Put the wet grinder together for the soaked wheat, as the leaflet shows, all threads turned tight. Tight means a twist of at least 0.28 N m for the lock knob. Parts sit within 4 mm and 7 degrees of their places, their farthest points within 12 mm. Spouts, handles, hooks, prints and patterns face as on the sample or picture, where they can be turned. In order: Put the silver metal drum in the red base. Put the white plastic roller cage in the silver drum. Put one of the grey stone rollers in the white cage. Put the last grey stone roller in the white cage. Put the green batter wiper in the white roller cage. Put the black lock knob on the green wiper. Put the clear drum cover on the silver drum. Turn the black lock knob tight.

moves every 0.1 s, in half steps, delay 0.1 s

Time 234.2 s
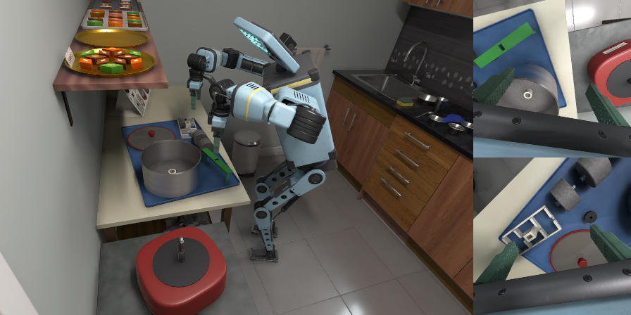C535 R463661596500600500490500401110e501618661 L498648486500600500491500400110e563598445

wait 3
L500502498502498500500
L500506498504496500500
L500508498506494500500
L500510500508492503500e507528488
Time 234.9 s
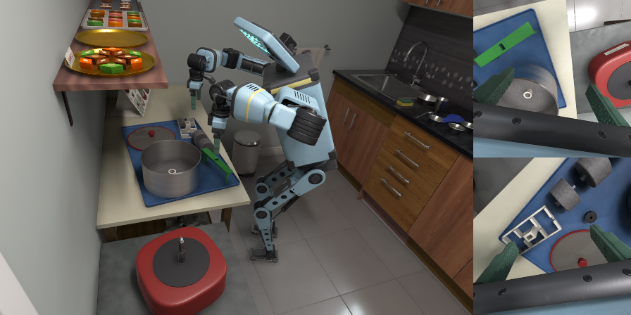C535 R463661596500600500490500401110e501618661 L498648486500600502493502400110e564599444

L498512502510492503500e503534488
L498514504512492501500e501536488
L496516506512490501500e499536490
L495516510512490501500e497544488
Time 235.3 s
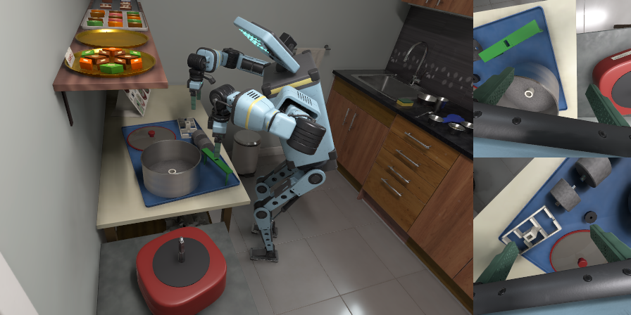C535 R463661596500600500490500401110e501618661 L498651486498600509498509400110e565606442

L493518514514492501500e493548489
L491520517514494501500e489550491
L488520525514494499500e480552493
L486518531516496499500e474550496
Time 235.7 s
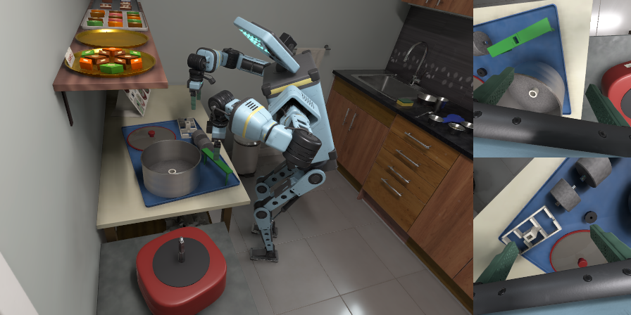C535 R463661596500600500490500401110e501618661 L496655489497598520505520402110e563616440

L483518537514496499500e470550498
L481516545514498499500
L480512551512500499500
Re498498500 L478508555510502499500e449538510
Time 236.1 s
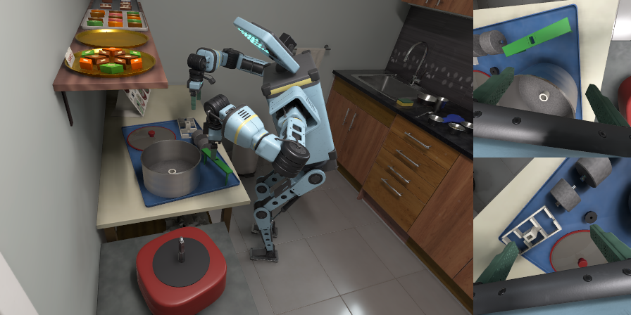C535 R463661596500600500490500401110e501618661 L492659498497595530507530405110e557627440

L480506561508504499500e443526514
L477502567506506500500e439520518
L479498567504508500500e436516522
L481494565502508500500e438506524
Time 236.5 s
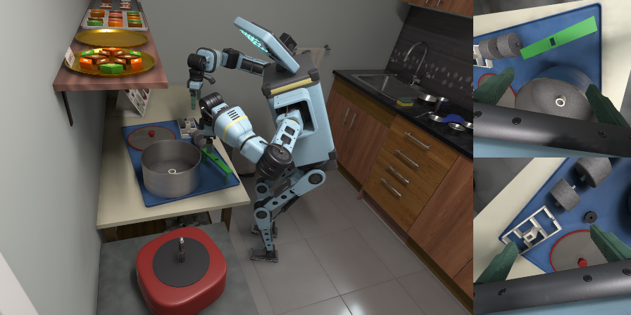C535 R463661596500600500490500401110e501618661 L488660511499594535504535406110e545633442

L485492565498508502500e436498528
L488490563494508502500e438486530
L488488559492508503500e442480530
L490486555492508503500e446474532
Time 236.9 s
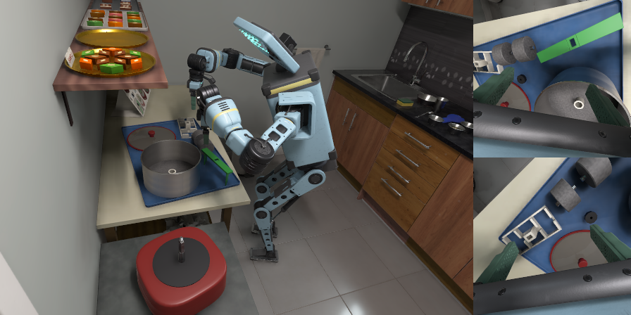C535 R463660596500600500490500401110e501618661 L485657524500595532498532405110e531633448

L493488550490506503500e447470536
L493484544487506507500e453462537
L495486540485506507500e459456535
L496486536485504507500e466458532
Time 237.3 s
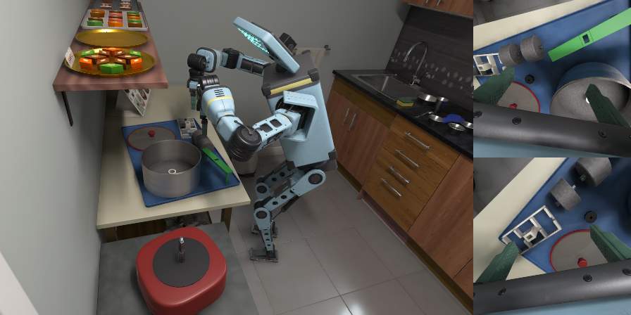C535 R463661596500600500490500401110e501618661 L483655535498597524492524403110e519626456

L496486530485502507500e470456532
Re500498500 L496488524485502507500e476458530
L497488518485500509500e482460527
L497490514487500509500e486464525
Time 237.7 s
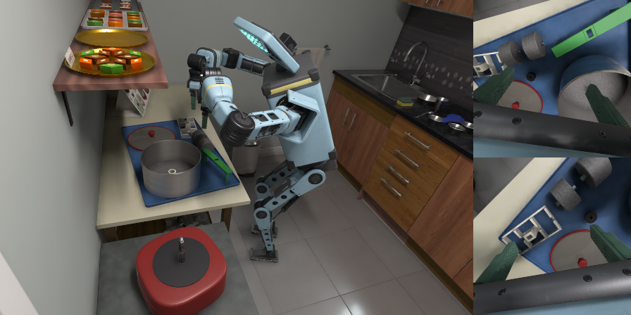C535 R463661596500600500490500401110e501618661 L482652540494599514490513401110e513617463

L497490512487500507500e488466523
L495492510490500505500e493468518
L495494508492500503500e495474514
L498494504494500504500e495484512
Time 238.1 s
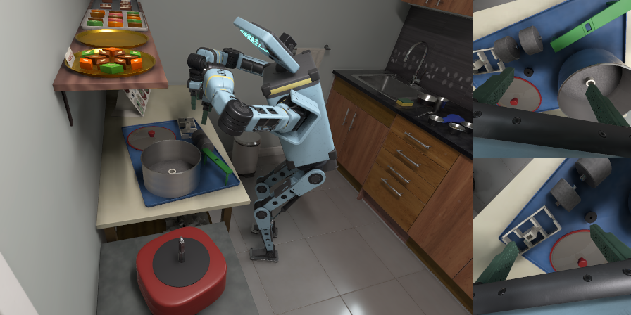C535 R463661596500600500490500401110e501617661 L481650543488599504490503401110e510609468

L500496502496500504500e497488510
L500498502e502490502
Le502494500
hold
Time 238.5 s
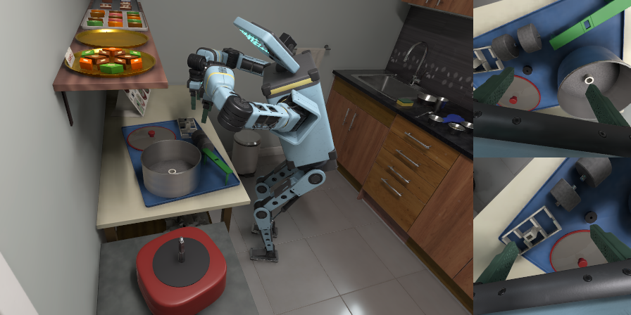C535 R463661596500600500490500401110e501618661 L481649544486599501490500401110e510606469

hold
R501502514500500502460 L495504520500500500460
R504502530500502502460 L489508541500502502460
R507502549502504504460 L486510561500504504460
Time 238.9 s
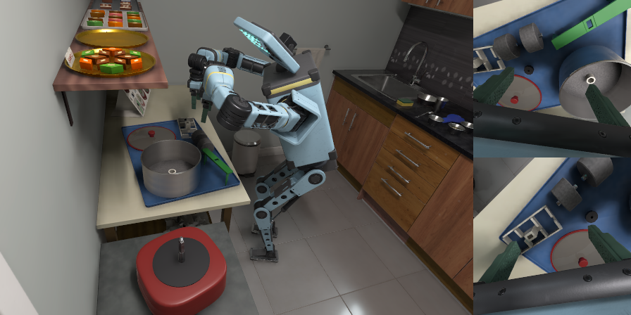C535 R463661598499600500490500401097e502617663 L480650546486599502490500401110e509606471

R508500557502504506460 L483510569502504504500
R508500559502504506460 L488510561502504502460
R508502553502504504471 L491508541500504502460
R507502541 L494504522500502502460
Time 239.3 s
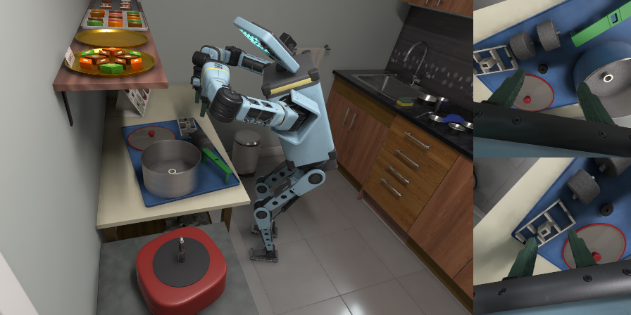C535 R465661610495600501486500401040e504618674 L477652559484599502487500401073e502605482

R504500528500500502500 L498500506500500500467
R503500514500500502500 L500500500
R502500504
hold
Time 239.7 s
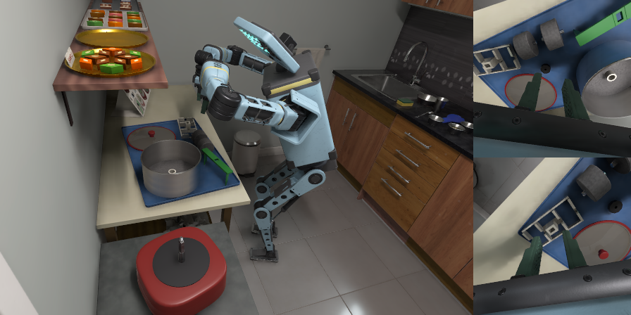C535 R466661615494600501486500401032e507618680 L477652561484599502486500401033e500605484

hold
B500501501
B501504504
B502508510
B503513515
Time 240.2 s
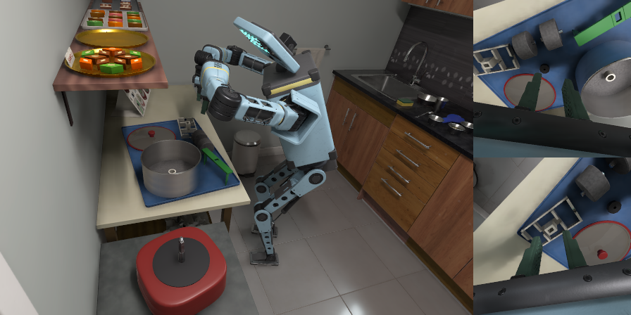C535 R465661614494600501486500401032e506618679 L477652560484599502487500401033e500605483

B503517520
B504521524
B504524528
B505527532
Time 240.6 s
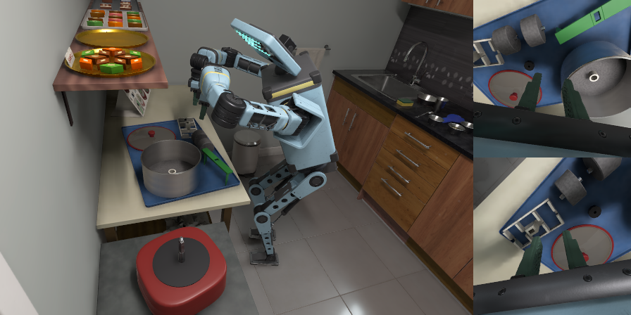C535 R462661600494600501492500400032e499618667 L476652547484599501492500400033e504605471

B506530536
B506533539
B506536541
R500500498 B506537543
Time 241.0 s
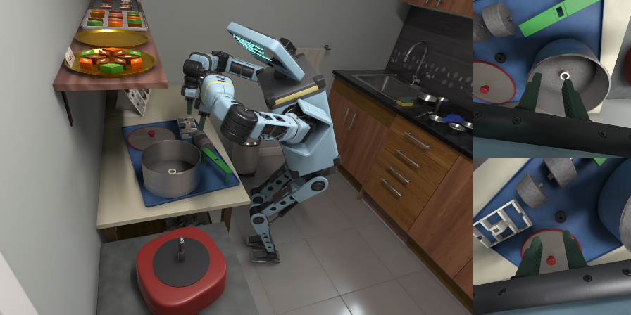C535 R457661574494600500502500400032e487618644 L477652522484599499503500400033e513605450

B506538545
B507538545
B507539545
B507539545
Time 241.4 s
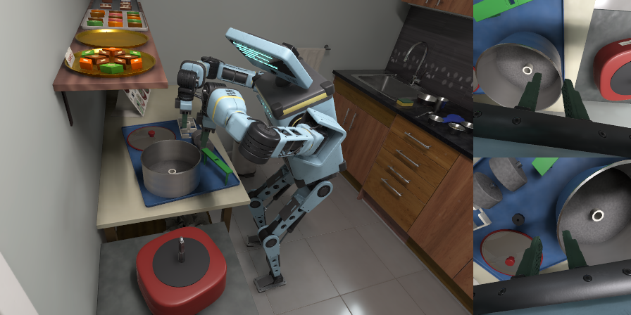C535 R456661535494600499517500401032e476618614 L484652488484599497518500402033e527605425

B506537544
B506536542
B506534540
B506532538
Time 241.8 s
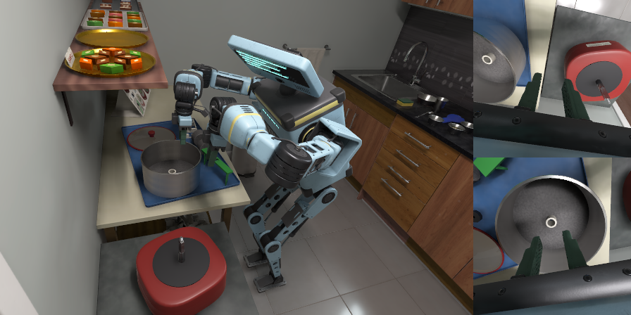C535 R460661502494600498530500405032e469618582 L493652458484599495530500405033e545605402

B505529534
B505526530
B504522526
B503518522
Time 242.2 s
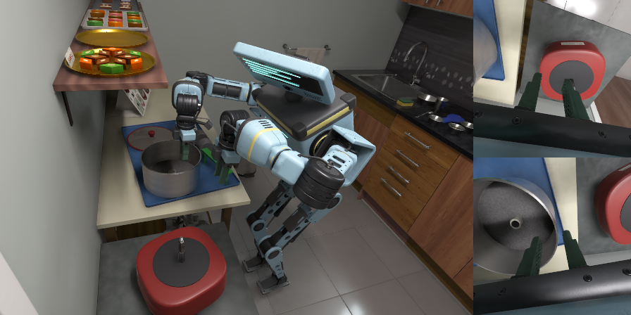C535 R464661480494600498538500408032e467618557 L502652439485599494539500408033e561605385

B503515517
B502511513
B501506508
hold
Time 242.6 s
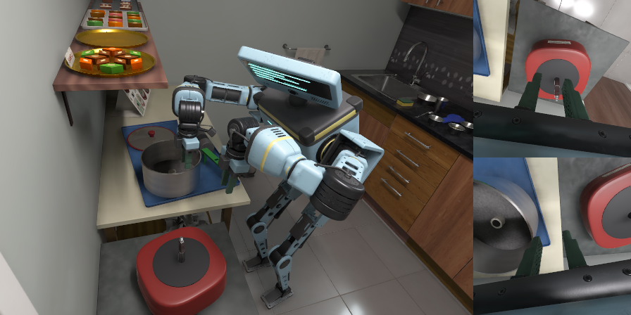C535 R469661465494600498544500410032e466618543 L508652427485599493544500410033e570605377

hold
hold
hold
hold
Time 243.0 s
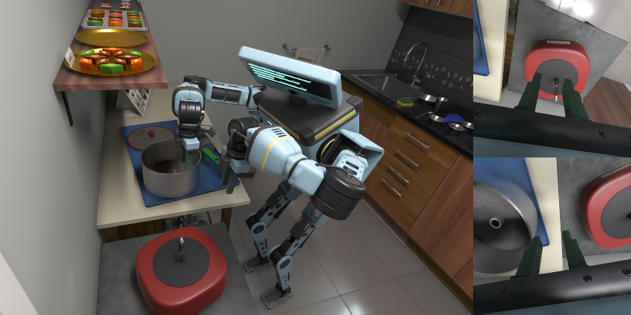C535 R469661466494600497544500410032e466618543 L508652428485599493544500410033e571605377

R493500516500500502500 L487504511
R481502537500502502500 L472506526500502502500
R468504560498504504500 L455512543498504502500
R461504575498504506500 L442514552498504504500
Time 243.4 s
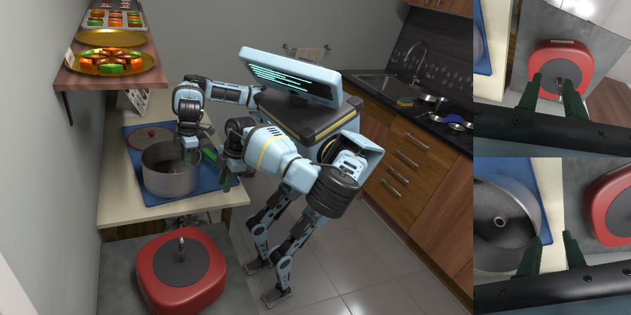C535 R466662471493600497543501410032e466618546 L505653431485599493544500410033e567605379

R456504587498504506500 L434516562500504504500
R453506593497504508500 L429516565500506504500e432500557
R453506595497504508500 L427518567498506504500e433500564
R453504593497504508500 L425518567498504504500e433504572
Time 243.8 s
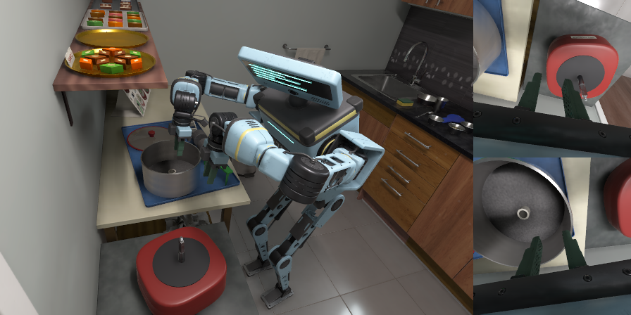C535 R457663489487599495540501408032e465620565 L490657444482598492540500408033e553606389

R453504593498506506500 L425518569500504504500e439510572
R451506593498506506500 L427518567500506506500e445512572
R451504595497504508500 L427518565498506506500
R453504593497504508500 L427516567498506506500
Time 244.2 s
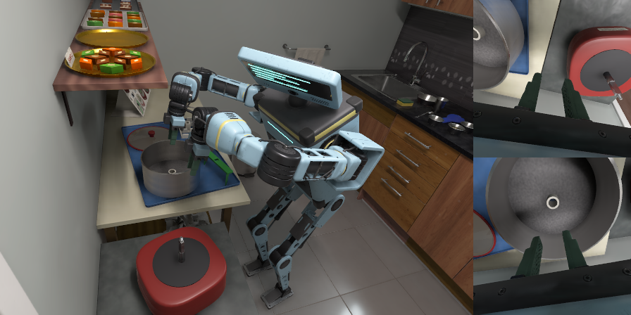C535 R446664510482598493537500407032e469623585 L474661458479597492537500407033e539608405

R453506595497506508500 L427520567498506504500
R456508589497504508500 L432520561498504504500
R465522566498504506500 L451532545500504504500
R479538541e522508532 L472544524e486522531
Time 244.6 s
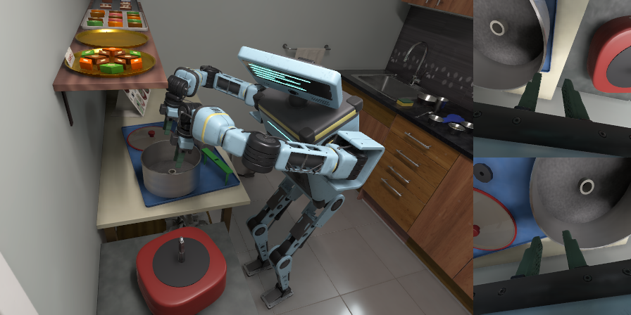C535 R437666529476597492534500406032e477626602 L459665472477597491534499406033e530612423

R491542515 L487542507
R498534502 L498534502500500502500
R502522500 L500518500
L500506498
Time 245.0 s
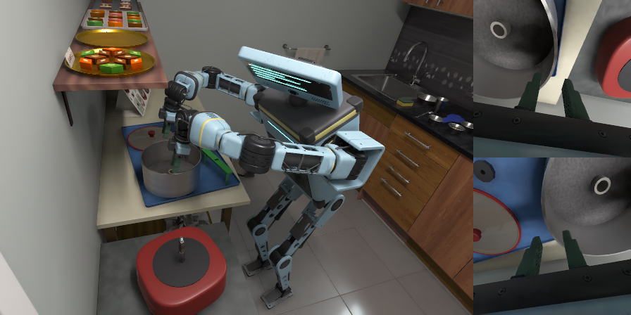C535 R435674533476597492533500406032e479628607 L457673474476597491533500406033e528617428

hold
hold
R502516504500500502500 L500518502
R503534508498500502500 L502536504
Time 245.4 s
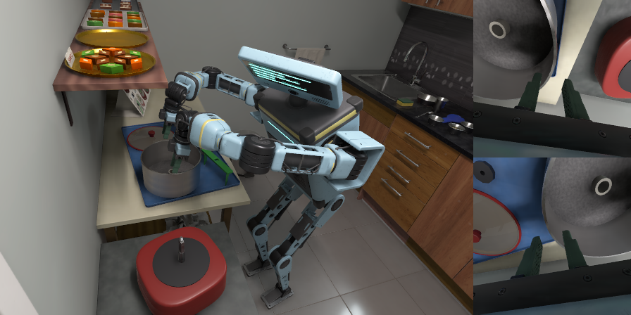C535 R435674533476597492533500406032e480628607 L457674474475597491533500406033e528617428

R501548508 L502548504
R500552504 L500550502
R500556500 L500556500
R502554500 L500554498e498522502
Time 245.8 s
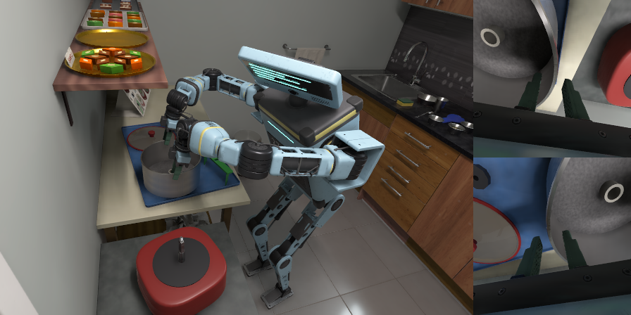C535 R435683534475596491533500405032e481631609 L457683475476597491533500406033e527622428

R500546500 L500544500
R500534500 L500532500
R500520500 L502518500
L500506500
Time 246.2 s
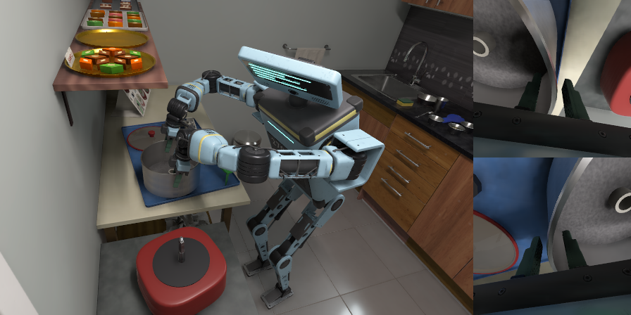C535 R435693534475596491533500405032e481634608 L457692475476597492533500406033e526627428

hold
hold
R500500500500500500468 L500500500500500500468
hold
hold
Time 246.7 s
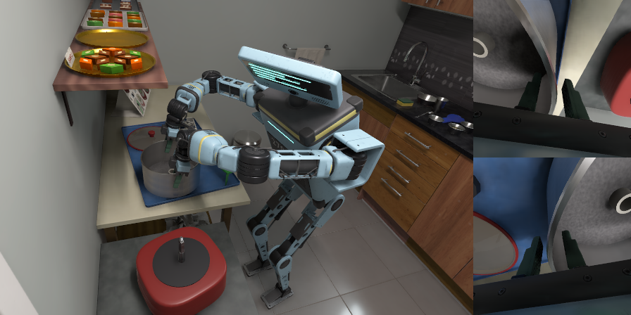C535 R435694534475596491533500405031e481634608 L457693475475597491533500406033e526627428

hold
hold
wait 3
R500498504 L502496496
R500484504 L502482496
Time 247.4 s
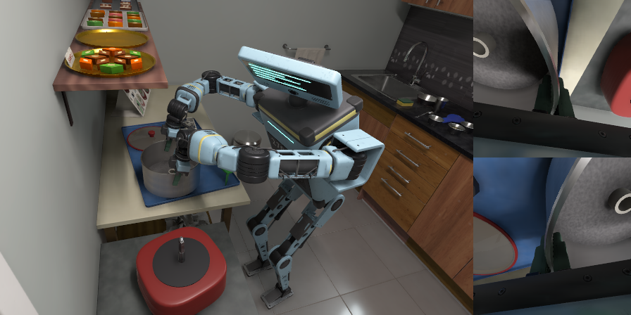C535 R436694534475596491533500405006e481634608 L456693475476597491533500406006e526627429

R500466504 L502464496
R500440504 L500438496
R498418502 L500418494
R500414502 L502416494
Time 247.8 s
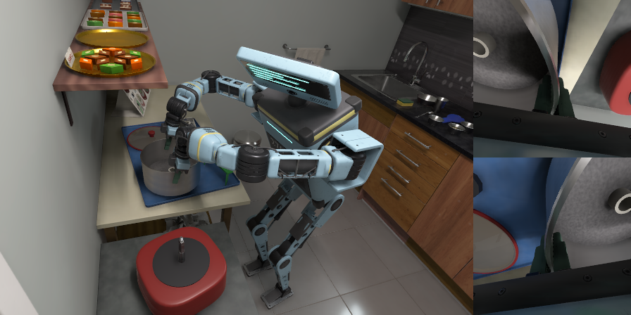C535 R436691534476597491533499405006e481633608 L456691475477597492533500406006e526625429

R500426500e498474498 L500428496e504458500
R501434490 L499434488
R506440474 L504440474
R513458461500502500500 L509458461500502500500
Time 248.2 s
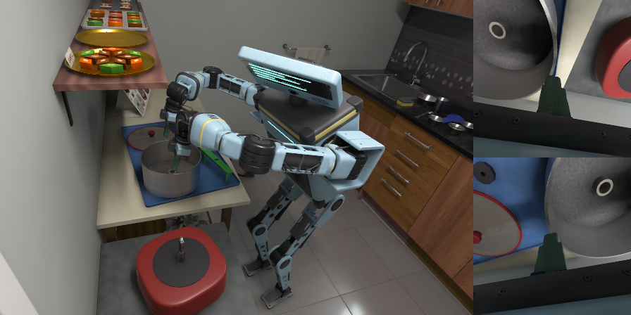C535 R436673533475596491533499405000e480628608 L457672474475597491533500406000e528616427

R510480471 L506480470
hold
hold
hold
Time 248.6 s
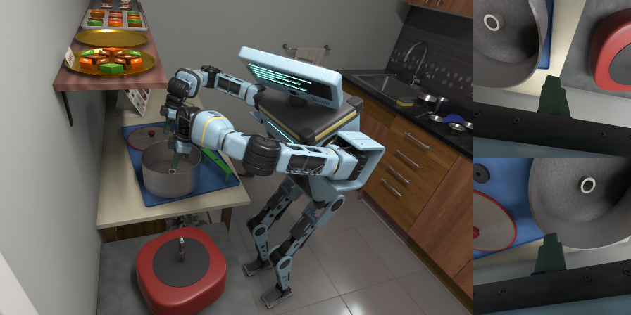C535 R438667528475596491532500405000e478626604 L458666468475597492532500405000e530614422

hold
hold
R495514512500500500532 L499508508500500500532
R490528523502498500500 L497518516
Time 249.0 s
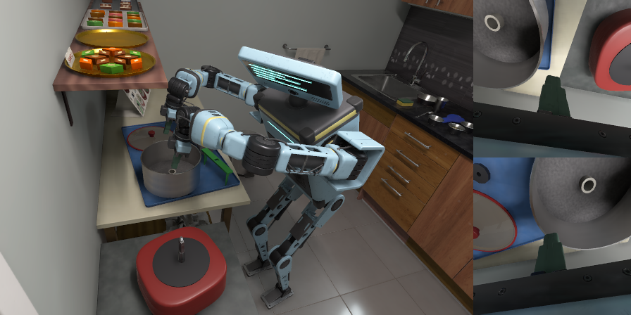C535 R437667528475596491532499405000e478626604 L458666468475597492532500405000e530614422

R488534525 L494526524
R488528521 L494528524500498500500
R493516512500500498500 L496522522
L497516516
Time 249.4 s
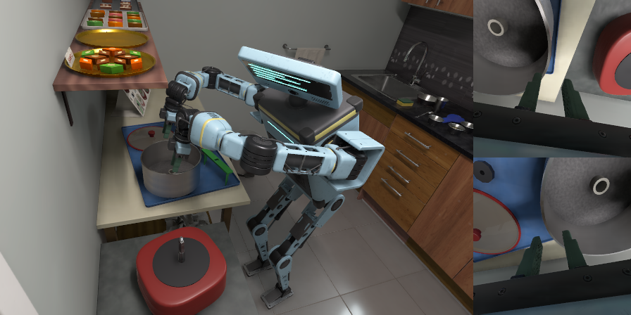C535 R435673533475596492533500406032e480628607 L457671473475597491532500405032e528616426

hold
L500504502
hold
hold
R502516504500500502500 L500516500
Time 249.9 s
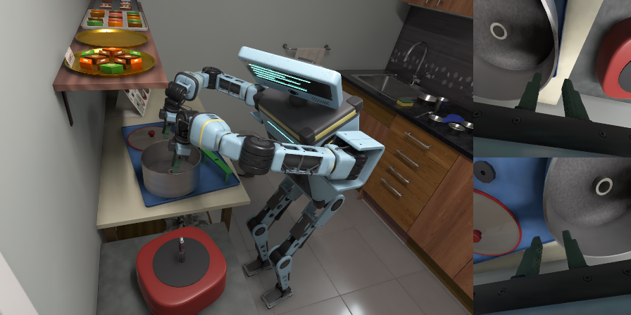C535 R435674533476597492533500406032e480628607 L457674475475597491533500405032e527618428

R504534506 L500534500
R502548506498498502500 L500548500
R502554502 L500552500
R502556500 L500554500e498522502
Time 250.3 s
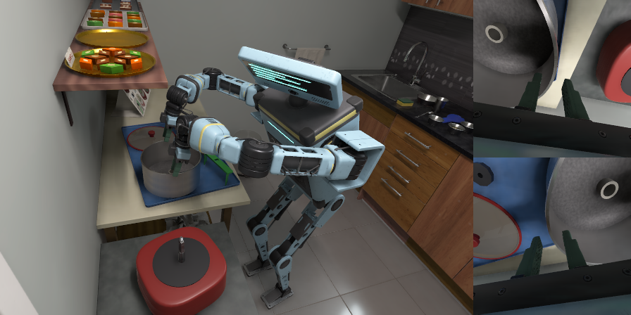C535 R435680534475596491533500406032e481630609 L457680475476597491533500405032e527621428

R500554500 L500552500
R498546500 L500544500
R500536500 L502536500
R500518500 L500518500
